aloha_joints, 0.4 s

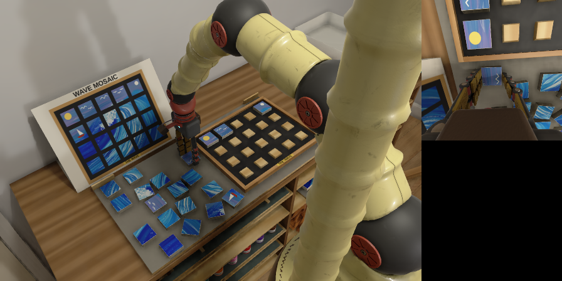R joints -15 42 30 71 0 36 88, 673 168 38, 1 0 -100, -95 -30 -1, 51. Torso joints 263. Base. Camera -160 341 940, 68 -20 -70, -33 -94 -5
[-0.257, 0.740, 0.525, 1.239, -0.005, 0.626, 1.528, 0.38, 0.263, 0.000, 0.000, 0.000]

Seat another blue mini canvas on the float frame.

[-0.254, 0.738, 0.526, 1.241, 0.007, 0.621, 1.515, 0.35, 0.263, 0.000, 0.000, 0.000]
